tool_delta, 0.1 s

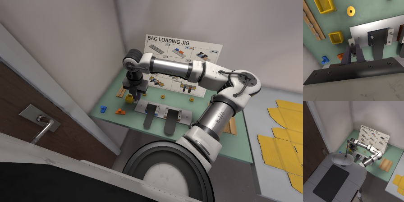R -79 468 369, -6 100 2, 96 6 -28, 15. Base. Camera 1377, 0 81 59, 100 0 0

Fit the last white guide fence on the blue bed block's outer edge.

R495547501495499501485 B500500500
